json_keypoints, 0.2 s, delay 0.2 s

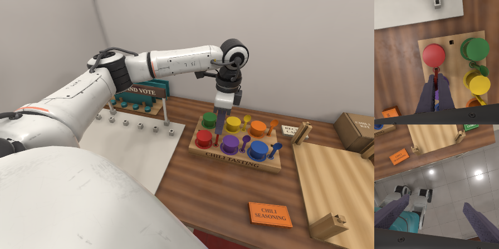R 299 -250 386, 0 0 -100, 0 -100 0, 128. L 514 254 125, 0 0 -100, 90 44 0, 8. Base. Head 43 42. Camera 131 56 527, 54 50 -67, 68 -74 0
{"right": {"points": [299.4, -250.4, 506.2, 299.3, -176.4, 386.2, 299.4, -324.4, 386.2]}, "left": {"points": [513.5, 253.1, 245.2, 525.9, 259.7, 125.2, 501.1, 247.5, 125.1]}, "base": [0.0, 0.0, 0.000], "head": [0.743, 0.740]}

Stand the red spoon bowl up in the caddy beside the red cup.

{"left": {"points": [512.4, 254.5, 243.0, 523.6, 260.4, 123.0, 501.0, 249.3, 123.0]}}
